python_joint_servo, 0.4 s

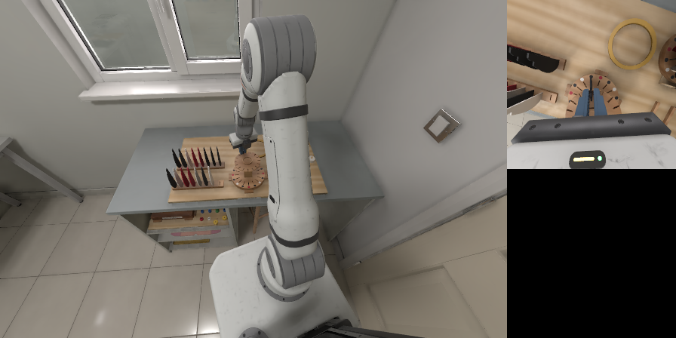R joints 5 26 117 5 26 166, 562 -34 153, 19 2 -98, 10 -99 0, 8. Torso joints 516. Base. Head -20 52. Camera -6 124 760, 58 -22 -78, -35 -94 0
arm.servo_j([0.083, 0.460, 2.044, 0.080, 0.452, 2.890])
arm.gripper.move(0.008)
torso.move(0.516)
base.move(0.000, 0.000, 0.000)
head.move(-0.355, 0.902)

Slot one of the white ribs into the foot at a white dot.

arm.servo_j([0.056, 0.398, 2.011, 0.064, 0.577, 2.733])
arm.gripper.move(0.009)
